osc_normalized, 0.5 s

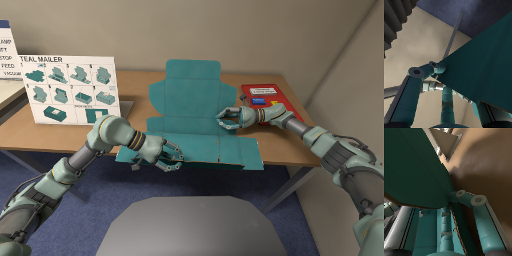R 591 -118 871, 5 99 -16, -2 -16 -99, 0, tips 0 -9 143, 8 3 142, -5 -1 140. L 396 42 856, -3 -75 -66, 58 52 -62, 0, tips 0 4 145, 10 -6 144, -4 -4 146. Base. Head -1 47. Camera 105 -1 1340, 68 -1 -73, -1 -100 0

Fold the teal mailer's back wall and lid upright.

[0.000, 0.000, 0.000, 0.000, 0.000, 0.000, 0.88, 0.000, -0.126, 0.060, 0.152, 0.085, 0.099, -0.135, 0.056, 0.084, 0.005, -0.005, -0.003, -0.004, 0.022, 0.002, 0.53, 0.000, 0.000, 0.000, 0.000, 0.000, 0.000, 0.000, 0.000, 0.000, 0.000, 0.000, 0.000, 0.000, 0.000]
